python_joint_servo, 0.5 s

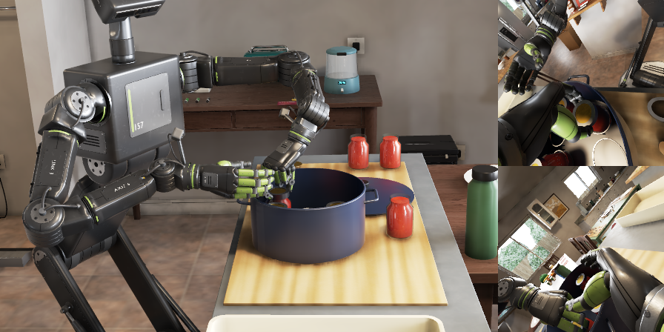R joints 30 46 -53 129 -14 -39 150, 477 -45 1028, 39 92 -9, 92 -39 1, 86, tips 15 -4 124, 21 98 125, 4 97 125, -12 98 121, -28 98 106. L joints 92 34 -101 87 127 -65 -68, 452 76 928, -3 2 -100, 35 94 1, 50, tips 15 -14 124, 23 -80 126, 6 -79 125, -10 -43 56, -22 -41 51. Torso joints 411. Base. Camera 1488 -1437 1634, -56 76 -33, 81 58 -5
right.servo_j([0.531, 0.810, -0.925, 2.257, -0.239, -0.681, 2.623])
right.gripper.move(0.086)
right.move_thumb(0.015, -0.004, 0.124)
right.move_index(0.021, 0.098, 0.125)
right.move_middle(0.004, 0.097, 0.125)
right.move_ring(-0.012, 0.098, 0.121)
right.move_little(-0.028, 0.098, 0.106)
left.servo_j([1.600, 0.596, -1.757, 1.513, 2.214, -1.139, -1.194])
left.gripper.move(0.050)
left.move_thumb(0.015, -0.014, 0.124)
left.move_index(0.023, -0.080, 0.126)
left.move_middle(0.006, -0.079, 0.125)
left.move_ring(-0.010, -0.043, 0.056)
left.move_little(-0.022, -0.041, 0.051)
torso.move(0.411)
base.move(0.000, 0.000, 0.000)

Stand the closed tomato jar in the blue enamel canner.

right.servo_j([0.533, 0.810, -0.926, 2.256, -0.236, -0.681, 2.623])
right.move_little(-0.028, 0.097, 0.105)
left.servo_j([1.601, 0.589, -1.787, 1.505, 2.226, -1.117, -1.215])
left.gripper.move(0.036)
left.move_thumb(0.016, -0.023, 0.123)
left.move_index(0.023, -0.074, 0.125)
left.move_middle(0.006, -0.074, 0.124)
left.move_ring(-0.010, -0.044, 0.056)
left.move_little(-0.021, -0.041, 0.052)
